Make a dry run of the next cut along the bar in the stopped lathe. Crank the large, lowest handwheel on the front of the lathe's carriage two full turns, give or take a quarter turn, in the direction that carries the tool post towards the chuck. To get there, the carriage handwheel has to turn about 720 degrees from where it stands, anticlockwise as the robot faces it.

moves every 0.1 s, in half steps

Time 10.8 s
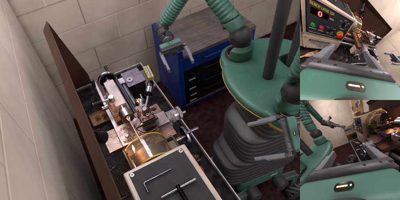C548 R503734505530519407405508471110e534662566 L558724389409540512496463593110e611640432

R502498500 L502498500
B497497500
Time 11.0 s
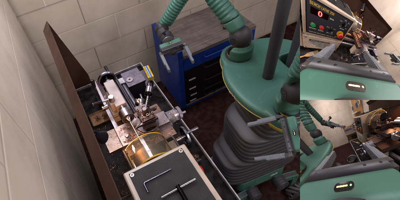C548 R503734505530519407405508471110e534662566 L558725389409540512496463593110e611640432

B491488500
R505496503 L505496503 B482477500
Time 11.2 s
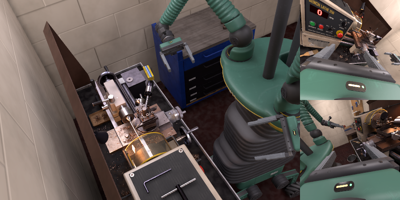C548 R504734507530520407405509471110e535662568 L559725391409540512496462593110e612640435

B474467500
B468459500
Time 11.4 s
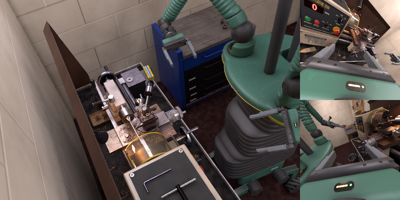C548 R508733517530520407405508471110e538662577 L563725401409540512496462593110e615639444

B465455500
B464455500
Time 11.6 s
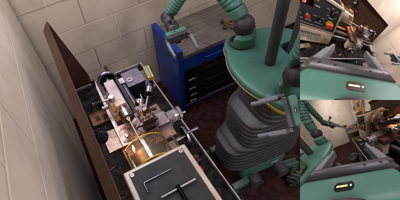C548 R512734532530519407405508471110e541662589 L566724416409540512496463593110e618639456

B466458500
B470464500
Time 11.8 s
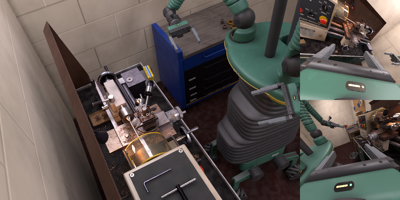C548 R515734544530518407405508471110e545662601 L570724428409540512496464593110e622639467

R503496488 B477472500
B485482500
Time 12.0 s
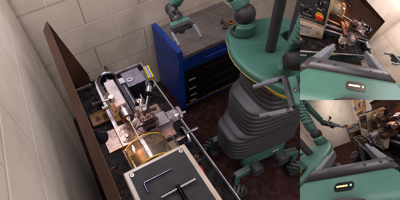C548 R518734551530518406405508471110e548662609 L573724435409540512496464593110e625640475

hold
hold
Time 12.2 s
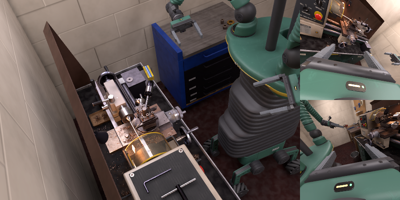C548 R519734552530519406405508471110e549661611 L573724436409540512496464593110e626640476

hold
hold
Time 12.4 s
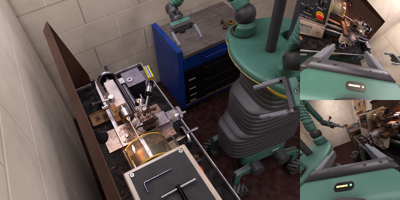C548 R518734549530519407405508471110e549661610 L573725433409540512496463593110e626640476

hold
hold
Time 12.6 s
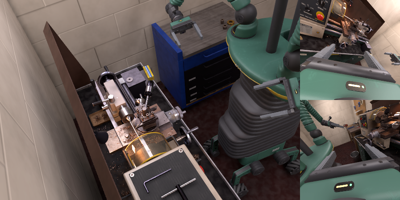C548 R518733549530519407405508471110e549662610 L573725433409540512496463593110e626640477

hold
hold
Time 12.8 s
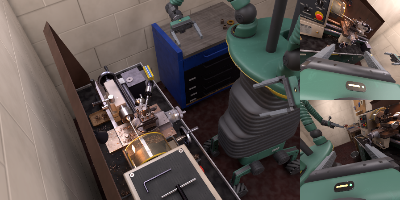C548 R518734551530519407405508471110e549662611 L573724434409540512496463593110e626640477

hold
hold
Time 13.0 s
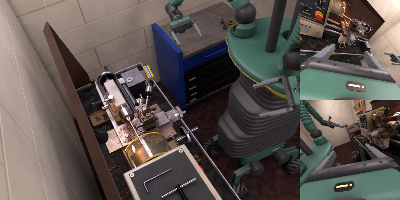C548 R518734550530519407405508471110e549662611 L572724434409540512496463593110e626640477

hold
L472516489505498497460
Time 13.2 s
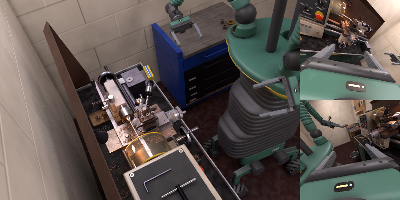C548 R518734550530519407405508471110e549662611 L572725434409540512496463593109e626640477

L439534481510494492460
L419548478515492489460
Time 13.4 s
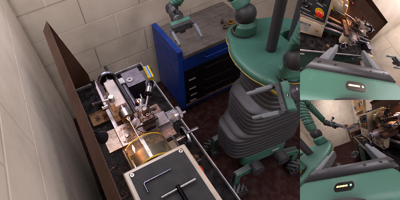C548 R518734550530519407405508471110e549662611 L564729432410542512493459591080e625640473

L413554478515492489461
L413558485515492487500
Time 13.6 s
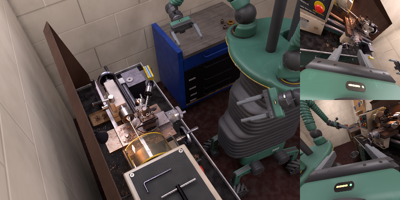C548 R518734550530519407405508471110e549662611 L554736429412545513489454588051e623641467

L418560492517490488500
L421562501517490488500
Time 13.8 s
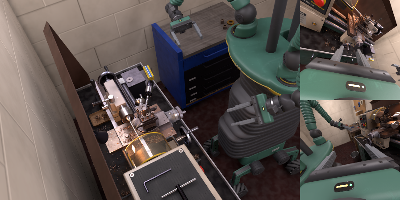C548 R518734550530519407405508471110e549662611 L545743429414548514484448584048e620643460

L426564509515490487500
L430566518515490487500
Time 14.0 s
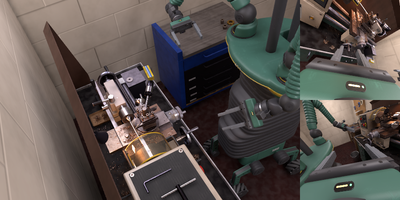C548 R518734550530519407405508471110e549662611 L537750430415552514479444580048e617645454

L434568525515490487500
L439570532515490487500
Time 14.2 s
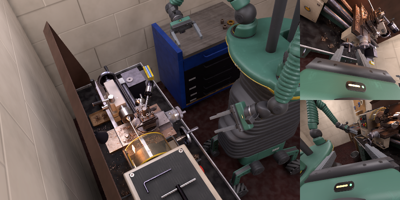C548 R518734550530519407405508471110e549662611 L530757433417554515474440576048e612649448

L443568538515490487500
L456560538513492489500
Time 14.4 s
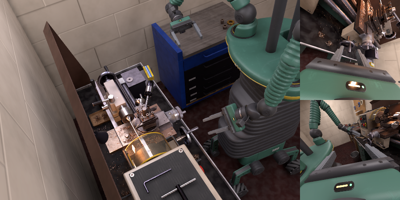C548 R518734550530519407405508471110e549662611 L523765437419557516470437572048e606653443

L467546533510494492500
L485526521
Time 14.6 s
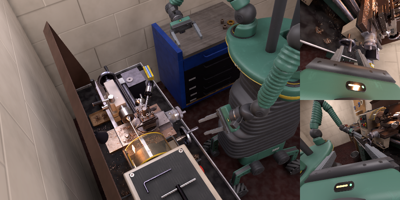C548 R518734550530519407405508471110e549662611 L520770441421559516467436569048e602656440

hold
L504496501500498500500
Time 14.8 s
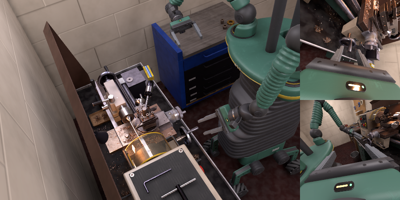C548 R518734550530519407405508471110e549662611 L520770441421559516466436569048e601657440

hold
hold
hold
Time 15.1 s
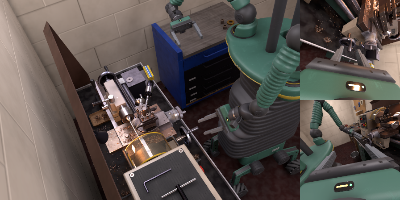C548 R518734550530519407405508471110e549662611 L520770441421559515466436569048e601657440

hold
hold
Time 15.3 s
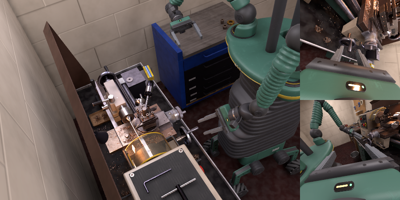C548 R518734550530519407405508471110e549662611 L520770441421559516466436569048e601657440

L502494499
hold
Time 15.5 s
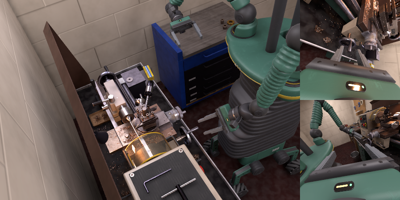C548 R518734550530519407405508471110e549662611 L520770441421559515466436569048e601656440

L502496500
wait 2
L481516503500502500500
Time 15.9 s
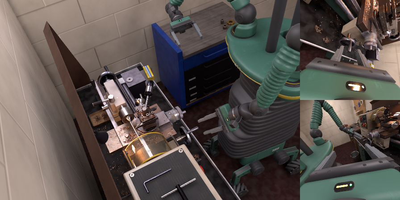C548 R518734550530519407405508471110e549662611 L520770441421559516466436569048e601656440

L459532508500502500493
L450538510
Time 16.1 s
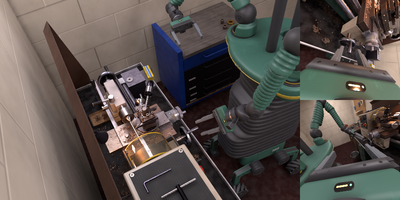C548 R518734550530519407405508471110e549662611 L516773442421559516467436569042e597660438

L454534509500502500493
L469524507
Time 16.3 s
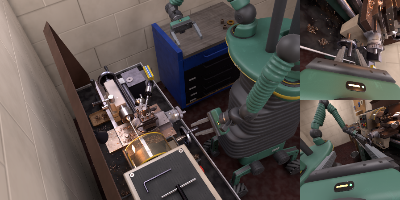C548 R518734550530519407405508471110e549662611 L510777443421559517467436569035e592664436

L483512504500500500465
L494502501
